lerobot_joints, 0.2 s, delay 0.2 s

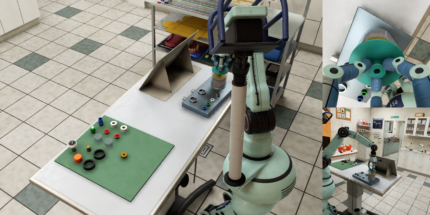R joints 33 20 92 4 62 136, 423 -271 167, -1 0 -100, -99 -17 1, 21, tips 0 -17 147, 17 10 146, -17 10 147. Torso joints 282. Base. Camera -574 1036 1225, 58 -50 -64, -66 -75 0
{"j1.pos": 32.7, "j2.pos": 20.5, "j3.pos": 91.8, "j4.pos": 4.3, "j5.pos": 62.0, "j6.pos": 136.0, "grip.pos": 15, "thumb_x.pos": 0.0, "thumb_y.pos": -16.8, "thumb_z.pos": 146.5, "index_x.pos": 16.5, "index_y.pos": 10.0, "index_z.pos": 146.0, "middle_x.pos": -17.2, "middle_y.pos": 10.2, "middle_z.pos": 146.7, "t1.pos": 282.1, "forward.pos": 0.0, "left.pos": 0.0, "turn_left.pos": 0.0}

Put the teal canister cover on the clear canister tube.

{"j1.pos": 32.6, "j2.pos": 21.1, "j3.pos": 92.5, "j4.pos": 4.3, "j5.pos": 60.6, "j6.pos": 135.9, "grip.pos": 5, "thumb_x.pos": 0.0, "thumb_y.pos": -3.7, "thumb_z.pos": 140.2, "index_x.pos": 1.6, "index_y.pos": 1.3, "index_z.pos": 137.9, "middle_x.pos": 0.1, "middle_y.pos": -0.7, "middle_z.pos": 137.6, "t1.pos": 282.1, "forward.pos": 0.0, "left.pos": 0.1, "turn_left.pos": 0.0}
